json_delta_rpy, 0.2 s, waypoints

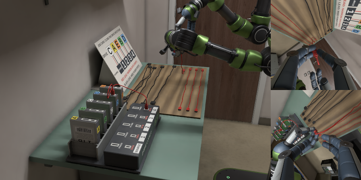R 467 27 323, 27 27 -92, -52 -77 -38, 31, tips 0 -25 145, 12 23 147, -12 24 146. L 497 51 262, 8 -75 -65, 77 -37 52, 5, tips 0 11 146, 12 -8 147, -12 -13 147. Base. Camera 319 1389 690, 24 -87 -43, -97 -26 -2

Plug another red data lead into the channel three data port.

{"right": {"position": {"x": 3.2, "y": 2.7, "z": -11.1}, "thumb": {"thumb_x": 0.0, "thumb_y": 0.1, "thumb_z": 0.3}, "index": {"index_x": 0.0, "index_y": 1.0, "index_z": 0.2}, "middle": {"middle_x": 0.0, "middle_y": 0.3, "middle_z": 0.1}}, "left": {"position": {"x": 0.1, "y": -0.1, "z": -0.1}, "grip": 0.00, "thumb": {"thumb_x": 0.0, "thumb_y": -4.2, "thumb_z": -1.4}, "index": {"index_x": 0.0, "index_y": 0.1, "index_z": 0.1}, "middle": {"middle_x": 0.0, "middle_y": 8.7, "middle_z": -3.0}}, "base": {"forward": 0.0, "left": -0.1, "turn_left": 0.0}}
